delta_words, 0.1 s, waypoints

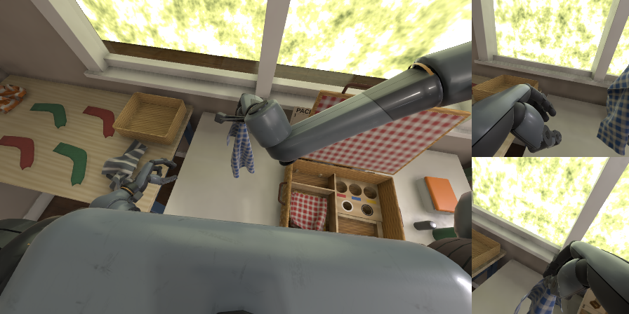R 11 436 358, -27 94 19, 17 -15 97, 0, tips 18 45 121, 24 56 125, 6 49 123, -14 43 56. L -234 598 245, 67 69 28, 28 12 -95, 27, tips 16 -25 124, 25 -69 125, 6 -69 125, -13 -41 67. Base. Head 6 63. Camera 1601, 0 89 46, 100 0 0

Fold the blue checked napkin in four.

R right 0 tipaway 0t503524486i499482492m500488493r500499500 L right 0 tipaway 0t500500500i500501500m500500500r500500500 B500500500 E496499
